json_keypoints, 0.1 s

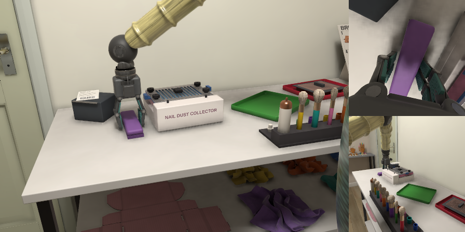R 805 196 23, 0 0 -100, -24 -97 0, 58. Base. Camera -53 512 387, 81 -46 -37, -50 -86 -4
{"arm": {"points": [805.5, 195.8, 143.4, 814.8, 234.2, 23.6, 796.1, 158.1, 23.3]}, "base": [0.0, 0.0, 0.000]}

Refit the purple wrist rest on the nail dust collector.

{"arm": {"points": [805.7, 195.7, 143.3, 813.6, 227.9, 23.4, 798.0, 164.3, 23.2]}}
